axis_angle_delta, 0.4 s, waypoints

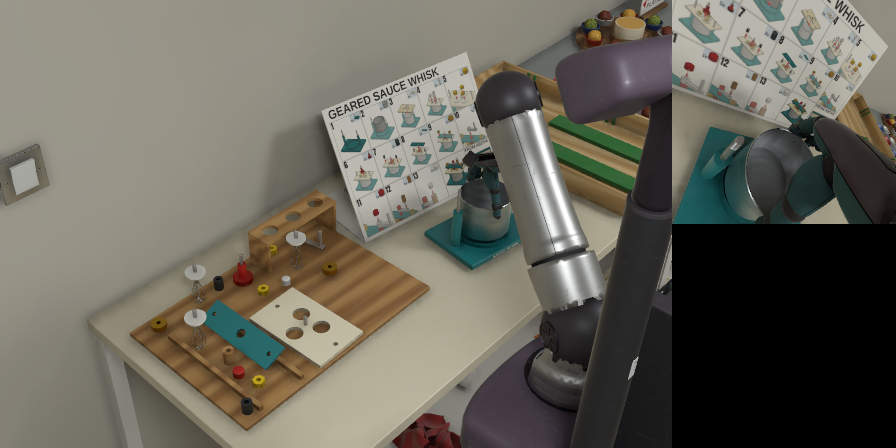R 520 -390 108, 0 0 -100, 89 -46 0, 96, tips 15 -15 121, 20 109 122, 4 107 125, -12 103 122, -28 102 103. Base. Camera -365 906 1248, 57 -55 -62, -70 -71 -1

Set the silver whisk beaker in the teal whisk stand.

position: 0.2 -0.1 -0.9; rotation: -0.86 0.51 0.11 0.3; gripper: 9.2; thumb: -0.2 1.0 0.2; index: -0.1 -0.9 0.3; middle: 0.0 -0.9 0.1; ring: 0.1 -0.4 0.1; little: 0.0 0.0 0.0
base: 0.0 0.0 0.0
